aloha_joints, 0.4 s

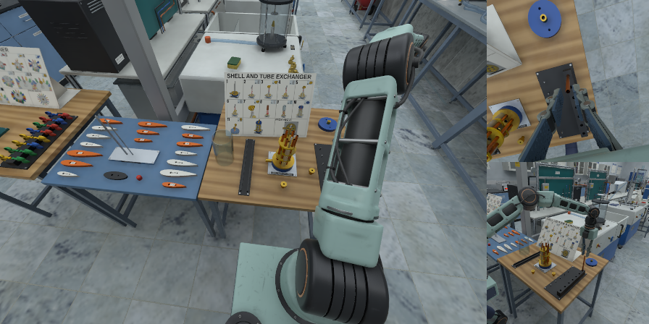R joints 6 55 -38 59 31 75 -39, 619 -251 197, 0 0 -100, 1 -100 0, 22. Torso joints 378. Base. Camera -8 144 705, 58 7 -81, 12 -99 0
[0.097, 0.959, -0.659, 1.026, 0.548, 1.314, -0.677, 0.16, 0.378, 0.000, 0.000, 0.000]

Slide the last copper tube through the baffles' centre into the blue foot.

[0.082, 0.982, -0.682, 1.051, 0.581, 1.283, -0.697, 0.16, 0.378, 0.000, 0.000, 0.000]
